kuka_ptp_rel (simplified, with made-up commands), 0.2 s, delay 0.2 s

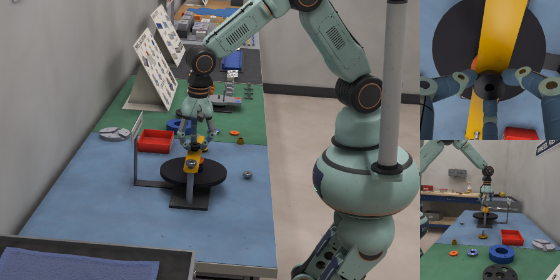R joints -22 27 97 -3 50 42, 474 189 1001, 1 0 -100, 95 -32 1, 32, tips 0 -25 145, 21 12 146, -20 12 146. Torso joints 301. Base. Camera 353 1841 1648, 4 -93 -36, -100 -7 6

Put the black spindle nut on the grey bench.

PTP_REL {A1 0.13, A2 0.02, A3 -0.06, A4 0.27, A5 0.11, A6 -21.64}
GRIP(16.9)
SET_thumb({thumb_x 0.0, thumb_y 1.1, thumb_z -0.1})
SET_middle({middle_x 0.7, middle_y -1.1, middle_z 0.0})
